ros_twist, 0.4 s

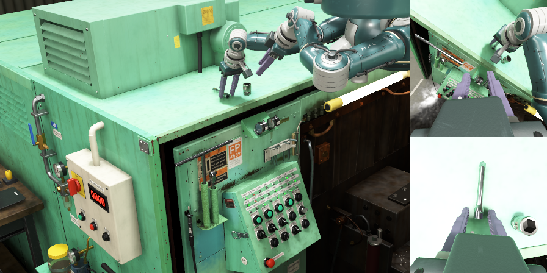R 509 -221 1575, 22 -36 -91, -85 -53 0, 34. L 387 -10 1731, 47 -53 -71, -22 -85 48, 30. Camera 390 1493 2190, 11 -90 -41, -99 -9 -6

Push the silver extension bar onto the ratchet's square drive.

right_twist: {linear: {x: -0.001, y: -0.001, z: -0.005}, angular: {x: 0.00, y: 0.00, z: 0.00}}
right_gripper: {position: 0.000}
left_twist: {linear: {x: 0.000, y: 0.000, z: 0.000}, angular: {x: 0.00, y: 0.00, z: 0.00}}
left_gripper: {position: 0.030}
